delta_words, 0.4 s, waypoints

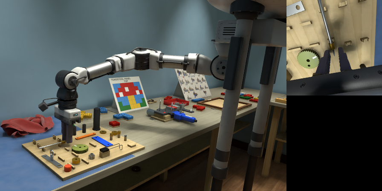R -262 360 841, 0 100 0, -73 0 69, 21. Base. Camera 397, 1 20 98, 100 -7 0

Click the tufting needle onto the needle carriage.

R right 1 down 6 near 1 tipaway 0 close 21 B500500500
